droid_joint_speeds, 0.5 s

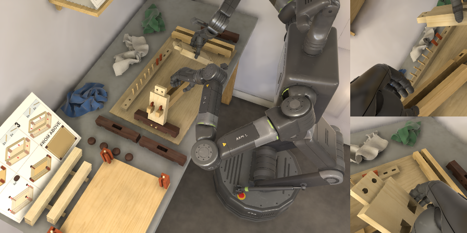R joints 116 47 -121 124 67 -75 155, 457 -195 157, 24 40 -89, 42 -87 -28, 74, tips 15 2 125, 21 91 126, 4 91 125, -12 91 121, -27 90 109. L joints 68 32 -69 126 28 -86 45, 460 43 178, 33 10 -94, -82 53 -23, 24, tips 15 -27 124, 21 -66 125, 4 -66 125, -13 -67 122, -27 -69 109. Torso joints 290. Base. Camera 245 868 1223, 16 -53 -83, -97 -25 -3

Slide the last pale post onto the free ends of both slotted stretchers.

[-0.11, 0.65, 0.00, 0.28, -0.87, 0.82, -0.32, 0.38, 0.000, 0.000, 0.000, 0.000, 0.000, 0.000, 0.000, 0.000, 0.000, 0.000, 0.000, 0.000, 0.000, 0.000, 0.000, 0.00, -0.51, -0.27, -0.51, -0.32, -0.31, 0.32, 0.74, 0.000, -0.004, 0.000, 0.000, 0.000, 0.000, 0.000, 0.000, 0.000, 0.000, 0.000, 0.000, 0.000, 0.000, 0.000, 0.000, 0.000, 0.000, 0.000]
